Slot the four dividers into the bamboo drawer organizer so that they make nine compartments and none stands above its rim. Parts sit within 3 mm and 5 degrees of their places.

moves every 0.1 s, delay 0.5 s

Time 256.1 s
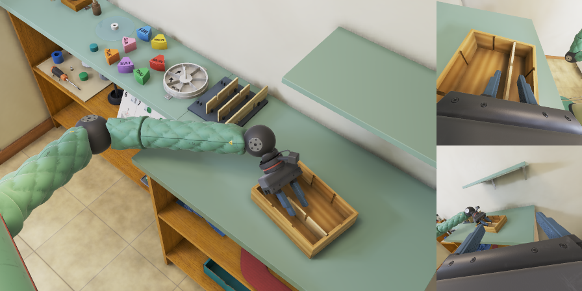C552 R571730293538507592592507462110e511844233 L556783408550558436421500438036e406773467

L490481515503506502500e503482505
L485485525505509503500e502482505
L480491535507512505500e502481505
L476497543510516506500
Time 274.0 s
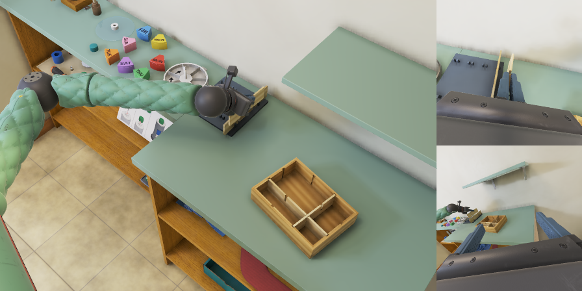C552 R571730293538507592592507461110e511844233 L530765488557557559572500431004e376744482

L523499447500504500500
L522499448500504500500
L521499448500503500500
L520500452500503499500e538502486
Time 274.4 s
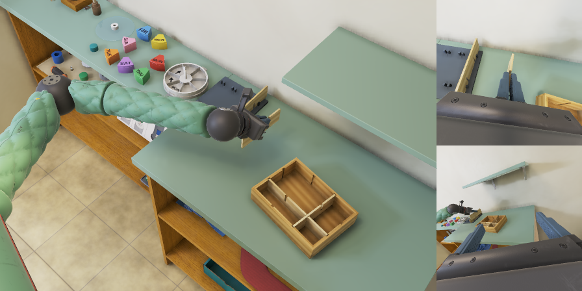C552 R571730293538507592592507461110e511844233 L540765465560557556569500427004e390745479

L517502460500503499500
L512503469
L508504478499502500500
L504503488
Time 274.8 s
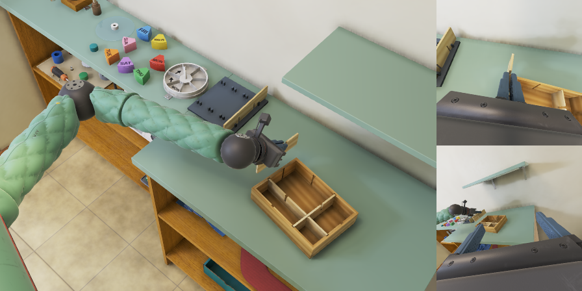C552 R571730293538507592592507461110e511844233 L549765445562557553565500424004e407747474

L501502495
L499501498
hold
hold
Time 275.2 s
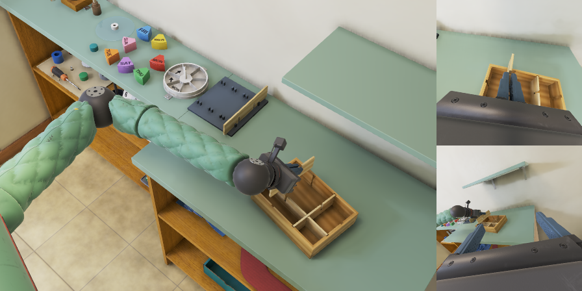C552 R571730293538507592592507462110e512844233 L556767428564557551562500422004e417748470

hold
L499500499501500500500
L499502499
L499503500
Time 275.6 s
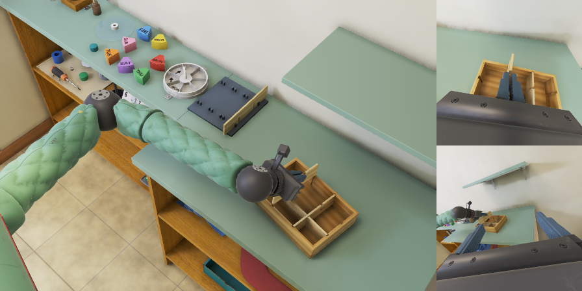C552 R571730293538507592592507462110e512844233 L557768426565557550561499421004e418748469

L498503500500499500500
L498504500
L499504500
L499503500
L498503499
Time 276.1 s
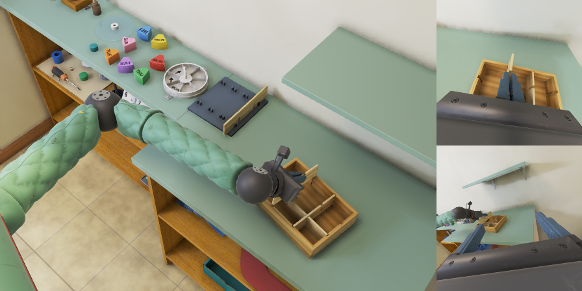C552 R571730293538507592592507462110e512844233 L557769426565557550561500421004e418749469

L498504499
L499504500
L499504500
L499503500
